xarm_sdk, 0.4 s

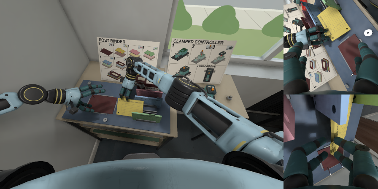R 480 88 84, -37 32 -87, -87 22 45, 14, tips 19 -16 129, 19 14 129, -19 14 129, -19 -14 129. L 403 216 196, 32 -64 -70, -43 57 -71, 112, tips 19 66 131, 19 -66 131, -19 -66 131, -19 66 131. Base. Camera 124 0 650, 54 -3 -84, -5 -100 0
right.set_servo_cartesian([480.0, 88.0, 83.7, 153.0, 11.4, -110.2])
right.set_gripper_position(107)
right.move_thumb(18.6, -16.4, 129.2)
right.move_index(18.6, 13.9, 129.1)
right.move_middle(-18.6, 14.3, 128.8)
right.move_ring(-18.6, -13.9, 129.1)
left.set_servo_cartesian([402.7, 215.9, 196.3, -134.9, -5.3, -148.4])
left.set_gripper_position(850)
left.move_thumb(18.5, 66.0, 131.1)
left.move_index(18.6, -66.1, 131.0)
left.move_middle(-18.6, -66.1, 131.0)
left.move_ring(-18.6, 66.0, 131.1)
base.move(0.0, 0.0, 0.0)

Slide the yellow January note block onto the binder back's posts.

right.set_servo_cartesian([456.2, 90.6, 68.9, 152.7, 11.5, -110.3])
right.set_gripper_position(190)
right.move_thumb(18.6, -19.4, 131.2)
right.move_index(18.6, 22.4, 132.2)
right.move_middle(-18.6, 19.3, 130.8)
right.move_ring(-18.6, -20.7, 131.6)
left.set_servo_cartesian([402.8, 215.4, 196.4, -135.0, -5.2, -148.4])
left.move_thumb(18.5, 66.1, 131.0)
left.move_index(18.6, -66.2, 131.0)
left.move_ring(-18.6, 66.2, 131.0)
base.move(0.0, -0.2, 0.0)
